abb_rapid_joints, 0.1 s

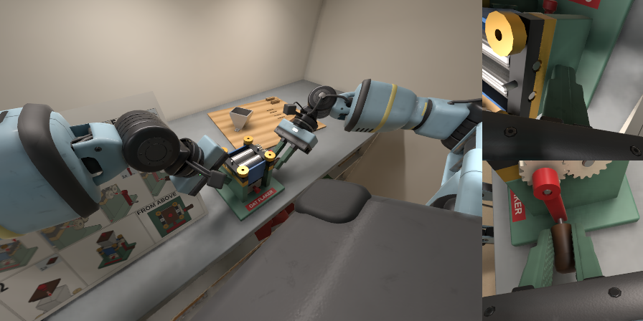R joints 112 96 -86 116 -46 69 -76, 379 -356 49, 6 73 -68, 100 -8 0, 20. L joints 133 1 -97 94 105 -48 86, 407 -196 76, -5 -57 -82, 6 82 -57, 0. Torso joints 360. Base. Head -42 44. Camera 191 -54 385, 54 -48 -69, -67 -75 0
T_ROB_R: MoveAbsJ [111.8,95.9,-85.8,116.1,-45.8,68.7,-75.6], vmax, fine, tool0;
T_ROB_R: g_MoveTo 19.5;
T_ROB_L: MoveAbsJ [133.3,0.9,-97.2,94.4,104.8,-47.6,86.3], vmax, fine, tool0;
T_ROB_L: g_MoveTo 0.0;
Set_torso [360.4];
Set_base [0.0,0.0,0.0];
Set_head [-41.8,44.0];

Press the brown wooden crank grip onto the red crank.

T_ROB_R: MoveAbsJ [111.5,95.4,-85.5,117.2,-46.2,67.6,-74.4], vmax, fine, tool0;
T_ROB_R: g_MoveTo 0.0;
T_ROB_L: MoveAbsJ [133.2,0.7,-97.2,94.2,104.7,-47.3,86.3], vmax, fine, tool0;
T_ROB_L: g_MoveTo 0.2;
Set_base [0.0,0.1,0.0];
